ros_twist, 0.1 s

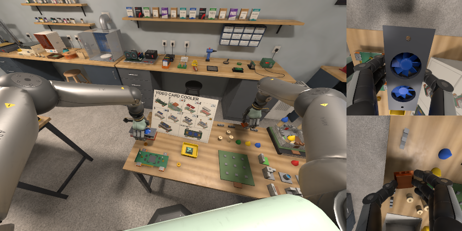R 558 -608 85, -4 1 -100, -100 6 4, 29, tips 0 -23 146, 23 30 146, 0 24 149, -23 30 146. L 588 96 98, 0 1 -100, 93 -37 0, 52, tips 0 36 145, 23 -34 147, 0 -34 147, -23 -34 147. Base. Head -10 46. Camera 137 -17 709, 68 -12 -72, -17 -98 0

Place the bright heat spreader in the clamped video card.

right_twist: {linear: {x: -0.074, y: 0.191, z: 0.057}, angular: {x: 0.01, y: 0.07, z: -0.09}}
right_gripper: {position: 0.015}
right_thumb: {thumb_x: 0.000, thumb_y: 0.000, thumb_z: 0.000}
right_index: {index_x: 0.000, index_y: 0.000, index_z: 0.000}
right_middle: {middle_x: 0.000, middle_y: 0.000, middle_z: 0.000}
right_ring: {ring_x: 0.000, ring_y: 0.000, ring_z: 0.000}
left_twist: {linear: {x: 0.000, y: 0.000, z: 0.000}, angular: {x: 0.00, y: 0.00, z: 0.00}}
left_gripper: {position: 0.037}
left_thumb: {thumb_x: 0.000, thumb_y: 0.000, thumb_z: 0.000}
left_index: {index_x: 0.000, index_y: 0.000, index_z: 0.000}
left_middle: {middle_x: 0.000, middle_y: 0.000, middle_z: 0.000}
left_ring: {ring_x: 0.000, ring_y: 0.000, ring_z: 0.000}
cmd_vel: {linear: {x: 0.000, y: 0.000}, angular: {z: 0.00}}
head: {pan: 0.00, tilt: 0.00}
